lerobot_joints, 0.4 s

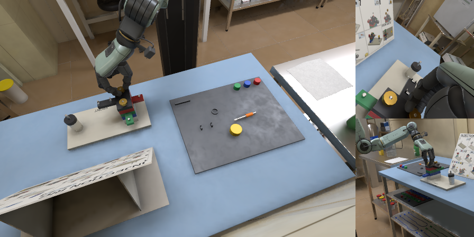R joints -7 6 102 -34 -91 62, 573 -44 132, 1 0 -100, 49 -87 0, 11, tips 9 41 147, 31 66 148, 9 77 151, -13 50 69. Torso joints 839. Base. Camera 936 245 600, -51 -14 -85, -20 98 -4
{"j1.pos": -7.3, "j2.pos": 6.0, "j3.pos": 101.7, "j4.pos": -33.9, "j5.pos": -91.2, "j6.pos": 62.4, "grip.pos": 10, "thumb_x.pos": 9.3, "thumb_y.pos": 41.5, "thumb_z.pos": 147.0, "index_x.pos": 30.8, "index_y.pos": 66.4, "index_z.pos": 147.9, "middle_x.pos": 9.2, "middle_y.pos": 76.7, "middle_z.pos": 150.5, "ring_x.pos": -13.5, "ring_y.pos": 49.9, "ring_z.pos": 69.2, "t1.pos": 839.2, "forward.pos": 0.0, "left.pos": 0.0, "turn_left.pos": 0.0}

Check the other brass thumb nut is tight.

{"j1.pos": -9.0, "j2.pos": 13.7, "j3.pos": 92.0, "j4.pos": -38.5, "j5.pos": -106.2, "j6.pos": 85.5, "grip.pos": 0, "thumb_x.pos": 29.3, "thumb_y.pos": 79.1, "thumb_z.pos": 130.5, "index_x.pos": 27.8, "index_y.pos": 56.4, "index_z.pos": 143.9, "middle_x.pos": 6.9, "middle_y.pos": 52.2, "middle_z.pos": 138.6, "ring_x.pos": -13.5, "ring_y.pos": 52.2, "ring_z.pos": 67.5, "t1.pos": 839.3, "forward.pos": -0.1, "left.pos": 0.0, "turn_left.pos": 0.0}
